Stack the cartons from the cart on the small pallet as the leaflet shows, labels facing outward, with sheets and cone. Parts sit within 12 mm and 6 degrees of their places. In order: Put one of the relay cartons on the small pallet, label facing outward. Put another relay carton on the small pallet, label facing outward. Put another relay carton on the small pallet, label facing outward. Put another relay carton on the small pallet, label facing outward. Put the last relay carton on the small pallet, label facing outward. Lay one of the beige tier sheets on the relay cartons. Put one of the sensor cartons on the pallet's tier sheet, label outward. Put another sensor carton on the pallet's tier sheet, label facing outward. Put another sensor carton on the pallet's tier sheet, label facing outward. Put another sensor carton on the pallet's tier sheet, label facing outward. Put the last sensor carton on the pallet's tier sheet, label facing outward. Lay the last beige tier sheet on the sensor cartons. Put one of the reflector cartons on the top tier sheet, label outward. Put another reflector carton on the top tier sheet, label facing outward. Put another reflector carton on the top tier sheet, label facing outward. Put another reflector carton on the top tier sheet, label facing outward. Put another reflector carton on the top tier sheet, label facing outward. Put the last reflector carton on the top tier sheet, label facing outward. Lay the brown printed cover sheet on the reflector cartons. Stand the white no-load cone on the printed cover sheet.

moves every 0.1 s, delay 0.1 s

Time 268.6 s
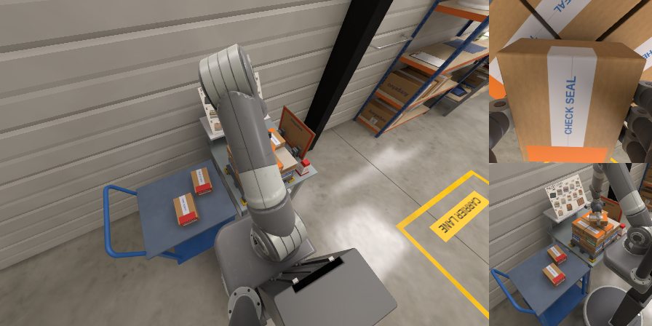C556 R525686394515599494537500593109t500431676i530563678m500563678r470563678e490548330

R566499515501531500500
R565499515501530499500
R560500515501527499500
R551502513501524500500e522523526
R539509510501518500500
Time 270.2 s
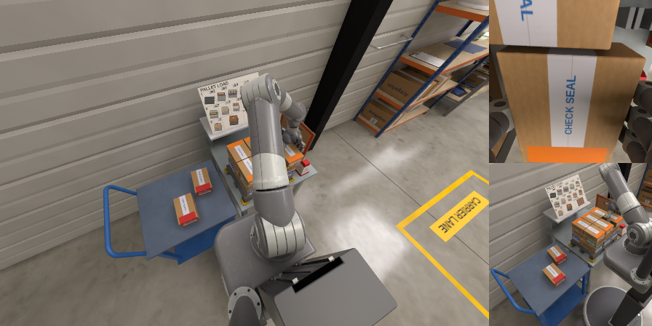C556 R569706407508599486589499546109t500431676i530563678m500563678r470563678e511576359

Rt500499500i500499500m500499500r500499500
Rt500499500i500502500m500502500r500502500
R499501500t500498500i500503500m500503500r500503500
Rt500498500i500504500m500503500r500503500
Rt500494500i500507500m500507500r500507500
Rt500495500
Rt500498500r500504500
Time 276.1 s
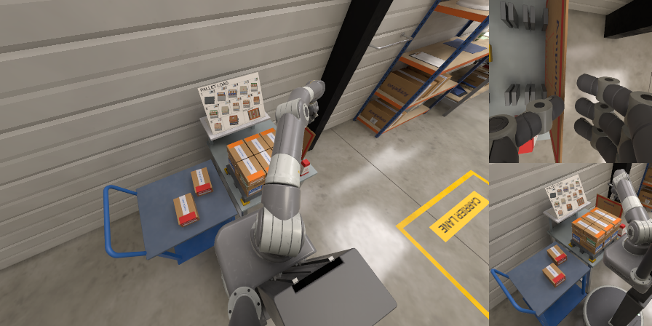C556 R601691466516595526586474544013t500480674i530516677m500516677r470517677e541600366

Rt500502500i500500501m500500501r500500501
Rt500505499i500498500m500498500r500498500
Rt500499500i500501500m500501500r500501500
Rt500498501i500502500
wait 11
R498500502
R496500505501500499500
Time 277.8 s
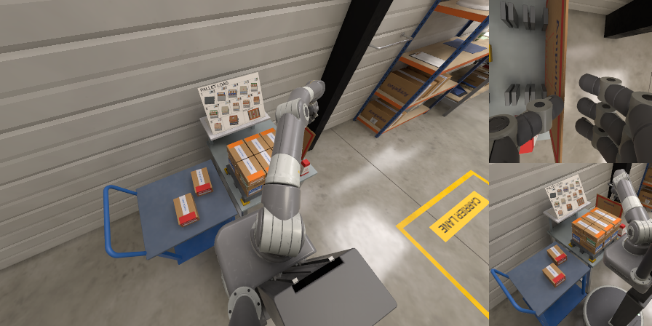C556 R601691466516595526586474544016t500480676i530518678m500518678r470518678e541600366

R493502511503499498500
R490504515505499498500
R490508514505499498500
R492512511
R496515506502500499500
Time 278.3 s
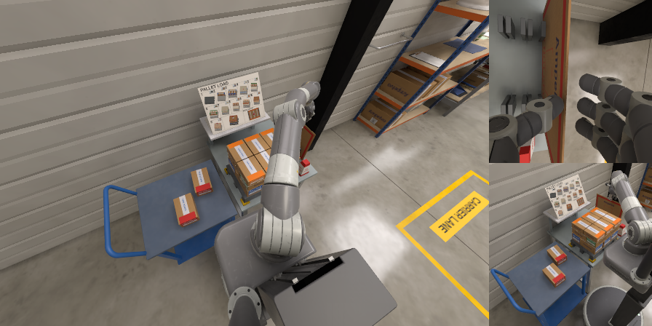C556 R598693472518593531585469544016t500480676i530518678m500518678r470518678e539602367

R499516503
R499513500
R500511500
R500507500
R500504500t500504500i500496500m500496500r500497500
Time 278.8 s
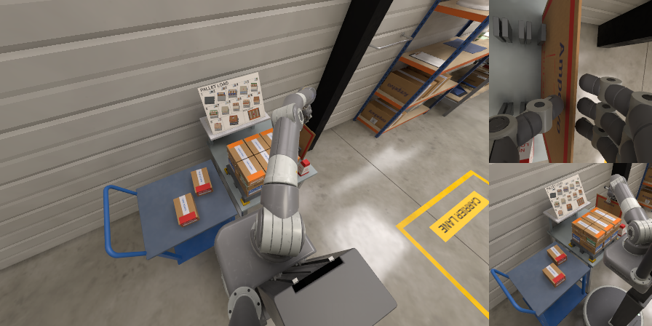C556 R596700474519593533584468543016t500480676i530518678m500518678r470518678e539607368

Ri500495500r500496500
Rt500504500i500495500m500495500
Rt500504500i500495500m500495500r500496500
Rt500504500i500495500m500495500r500496500
Rt500504500i500495500m500495500r500496500
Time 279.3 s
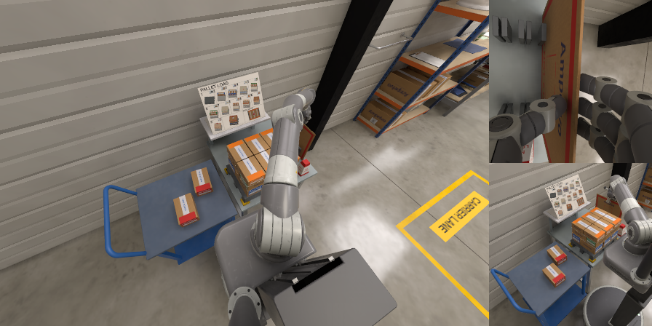C556 R596701474519593533584468543007t500484676i530513678m500513678r470514678e539608368

Rt500499500i500499500m500495500r500496500
Rt500499500r500496500
Rt500501499i500498499m500500499r500501500
Rt500510496i500494498m500497498r500498499
Rt500518492i500490496m500493496r500494497
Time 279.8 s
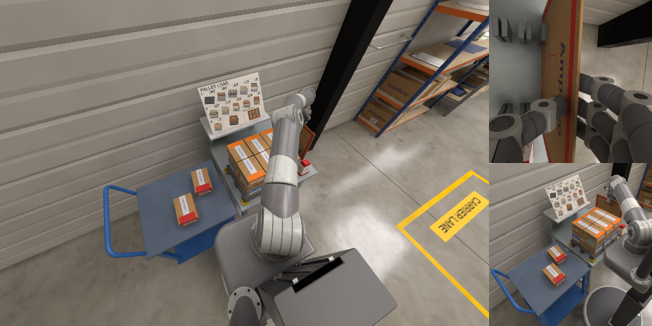C556 R596701474519593533584468543002t500484676i530511678m500509678r470510678e539608368

Rt500522490i500488495m500489496r500490496
Rm500489495r500492496
Ri500487495
Rt500519491
R501496499r500493497
R502491497e494493499
R502483495
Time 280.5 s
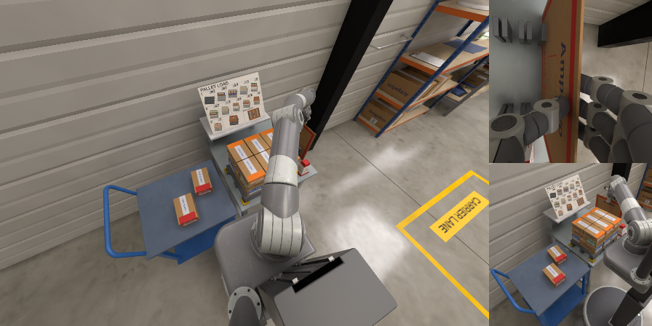C556 R597701474518593533585468543000t500488675i530510678m500509678r470507677e539607368

R502476493
R504471491
R505469490
R505474491
R504482493
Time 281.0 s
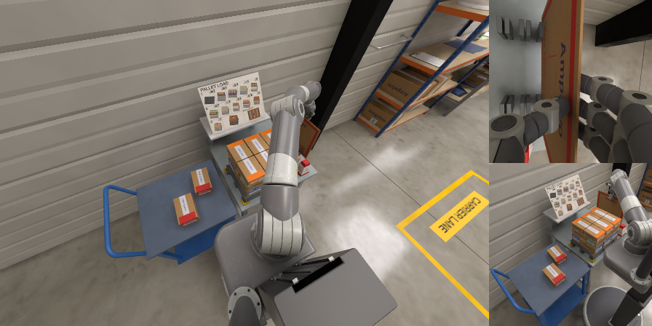C556 R598688470518592533584468543000t500488675i530510678m500509678r470507677e536596366

R503490495
R502495497
hold
hold
hold
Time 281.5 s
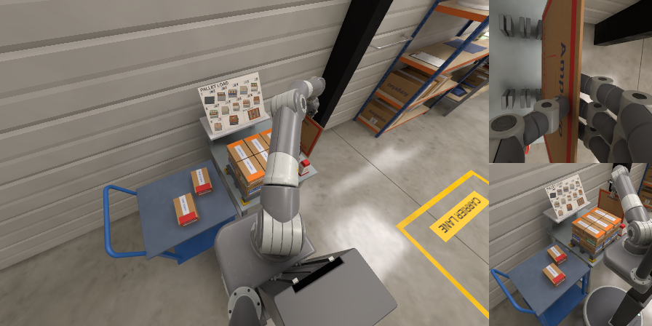C556 R600683467518593533585468543000t500488675i530510678m500509678r470507677e536591365

R500498500
R500491499e499491500
R500482499e499482500
R500476500e500478500
R500477500e500478500
R500480500e500479500
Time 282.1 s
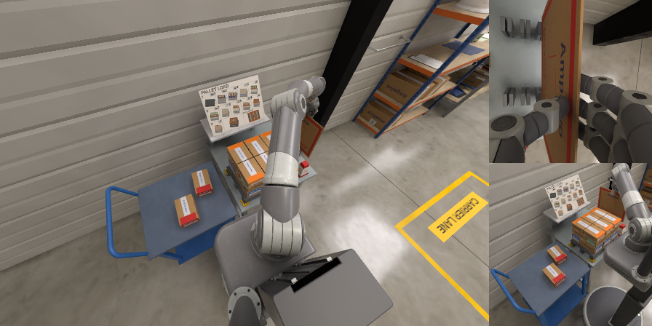C556 R600682467519593533584468543000t500488675i530509678m500509678r470508677e536590365

R500487500e500484501
R499495500
hold
Rt500519491i500490495m500490496r500491496
hold
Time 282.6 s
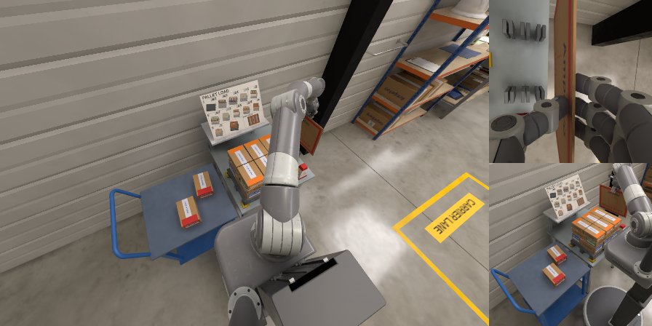C556 R600683467519593533584468543000t500487675i530508678m500508677r470508677e536591365

hold
R500497500502500501500
R499495500503500504500
R498490499506500507500
R497485499509502510500
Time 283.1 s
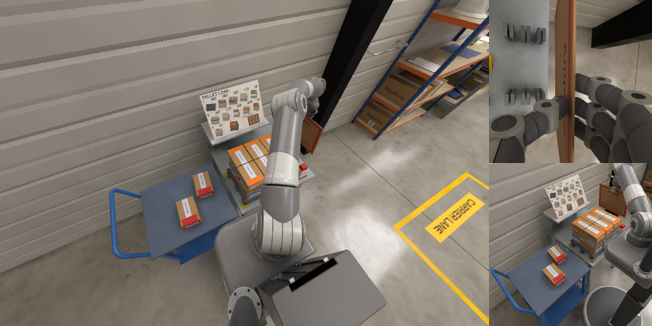C556 R600682467516592535585469542000t500487675i530508677m500508677r470508677e537589364

R497480499512505514500
R498476497515508517500
R500475495515511518500
R502475492514513519500
R503478489513515519500
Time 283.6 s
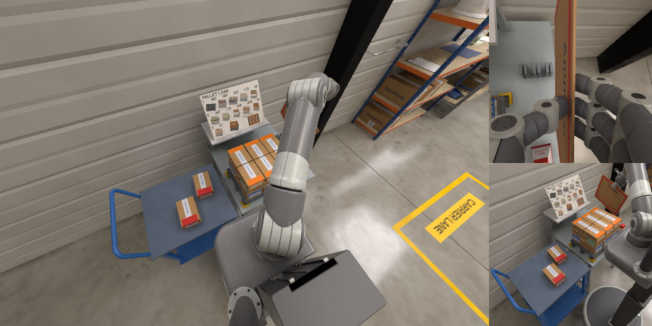C556 R598673467500585553594482528000t500487675i530508677m500508677r470508677e545574355

R505481486512516520500
R505483483510516521500
R505486481509516521500
R503489478509516521500
R501492475508516521500
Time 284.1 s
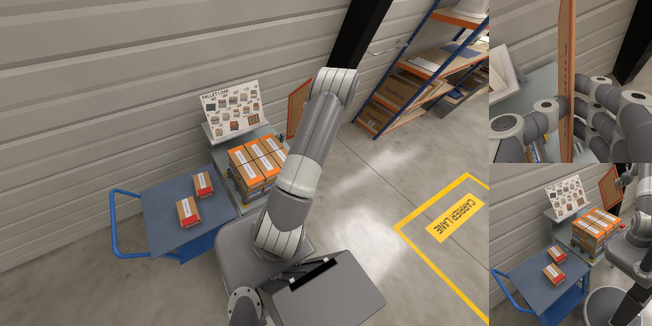C556 R600661459490567573598519495000t500487675i530508677m500508677r470508677e555562343

R500494472508515522500
R499497469508514522500
R496500466509513522500
R493502462509512522500
R490506457509510520500
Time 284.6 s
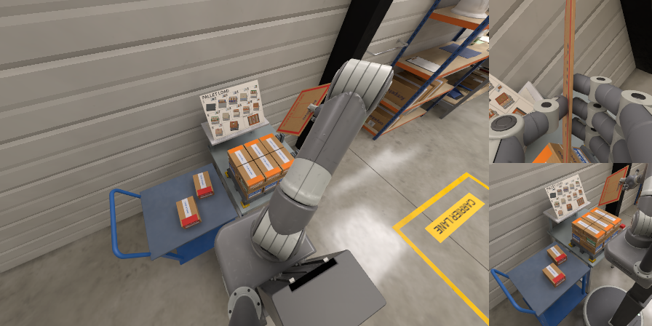C556 R599658443489550586578558475000t500487675i530508677m500508677r470508677e561553331

R485510455510508518500
R480515452509505517500
R475518451508502516500
R471521451507500514500i500491496r500490495
R467524452506498513500
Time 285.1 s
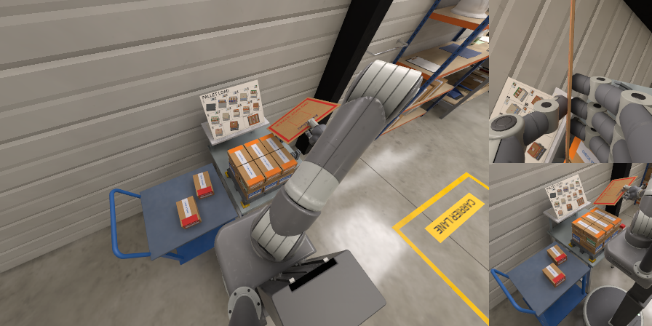C556 R590664418489532594550584477000t500487675i530507677m500508677r470508677e568552324

R463526453505497513500
R462527454505496513500
R461527455504496513500
R461528456503496513500
R461530456503496512500
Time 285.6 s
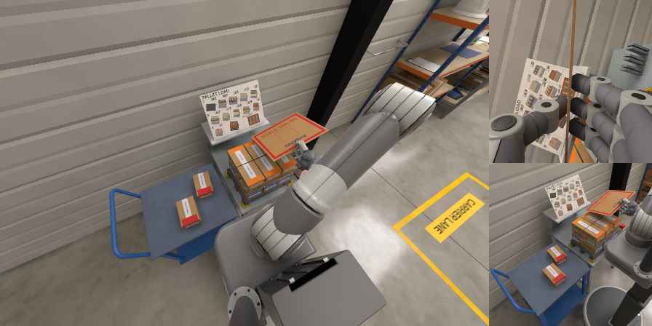C556 R571677393481521596529595485000t500487675i530508677m500508677r470508676e583564322

R461531457503497512500e544555486
R463530459502497511500e540559483
R466529462502498510500e535560483
R472526469501499507500e527555483
R478522476501499504500
